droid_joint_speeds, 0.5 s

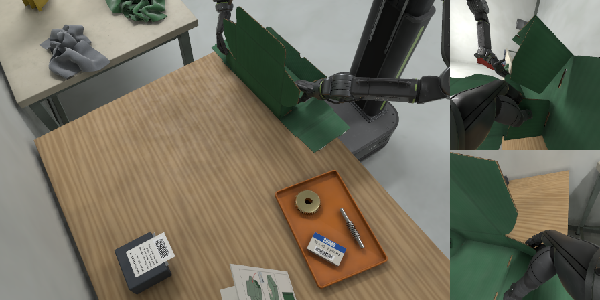R joints 40 53 -57 85 100 -45 26, 520 -190 859, -30 73 -62, 94 10 -33, 81, tips 12 -11 103, 18 89 104, 3 90 105, -11 90 102, -24 88 86. L joints 37 52 -66 103 79 -26 -74, 492 123 829, 56 -13 -82, 9 99 -11, 0, tips 12 -36 104, 17 -45 105, 3 -44 105, -11 -42 102, -23 -49 91. Torso joints 754. Base. Camera 1034 694 1872, -21 -45 -87, -85 52 -6

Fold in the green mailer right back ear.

[-0.04, -0.05, -0.19, 0.42, -0.62, 0.32, 0.20, 0.00, 0.000, 0.000, 0.000, 0.000, 0.000, 0.000, 0.000, 0.000, 0.000, 0.000, 0.000, 0.000, 0.000, 0.000, 0.000, 0.00, -0.01, 0.00, -0.02, 0.02, 0.00, -0.02, 1.00, 0.000, 0.000, 0.000, 0.000, 0.000, 0.000, 0.000, 0.000, 0.000, 0.000, 0.000, 0.000, 0.000, 0.000, 0.000, 0.001, 0.000, 0.000, 0.000]
